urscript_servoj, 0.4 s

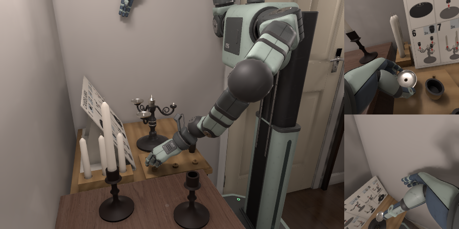R joints 170 -1 14 95 38 -50 68, 517 -204 539, 32 33 -89, 20 -94 -28, 81, tips 13 -10 103, 18 89 104, 3 90 105, -11 90 102. L joints 70 48 45 112 -27 54 -41, 448 167 49, 28 -48 -83, -87 -49 0, 33, tips 13 -7 104, 13 -69 105, 5 -37 58, -8 -34 51. Torso joints 806. Base. Camera 515 883 515, -16 -91 -38, -98 18 -1
servoj([2.9727, -0.0250, 0.2418, 1.6604, 0.6596, -0.8753, 1.1788]) # right
rq_move(0) # right
set_thumb([0.013, -0.010, 0.103]) # right
set_index([0.018, 0.089, 0.104]) # right
set_middle([0.003, 0.090, 0.105]) # right
set_ring([-0.011, 0.090, 0.102]) # right
servoj([1.2261, 0.8416, 0.7913, 1.9580, -0.4646, 0.9416, -0.7168]) # left
rq_move(150) # left
set_thumb([0.013, -0.007, 0.104]) # left
set_index([0.013, -0.069, 0.105]) # left
set_middle([0.005, -0.037, 0.058]) # left
set_ring([-0.008, -0.034, 0.051]) # left
set_torso([0.806])
set_base([0.000, 0.000, 0.0000])

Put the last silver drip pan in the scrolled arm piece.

servoj([2.9719, -0.0247, 0.2417, 1.6614, 0.6596, -0.8743, 1.1787]) # right
servoj([1.4357, 0.9905, 0.8682, 2.2158, -0.1317, 0.9269, -0.6601]) # left
rq_move(197) # left
set_thumb([0.014, -0.019, 0.104]) # left
set_index([0.014, -0.058, 0.105]) # left
set_middle([0.005, -0.037, 0.054]) # left
set_ring([-0.008, -0.034, 0.048]) # left
set_base([0.000, 0.000, -0.0003])
